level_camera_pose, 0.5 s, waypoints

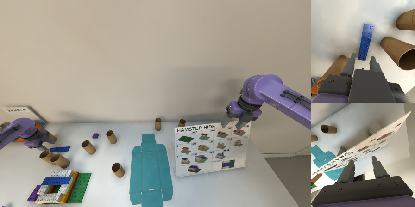R 346 410 298, 0 100 0, 97 0 -23, 51. L -672 662 319, 0 100 0, 9 0 -100, 45. Base. Camera 718, 0 68 74, 100 0 0
R586602324500600500597500477051 L332666330500600500509500400045 B500500500

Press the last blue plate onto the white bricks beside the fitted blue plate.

R586602324500600500597500477052 L332670330500600500509500400045
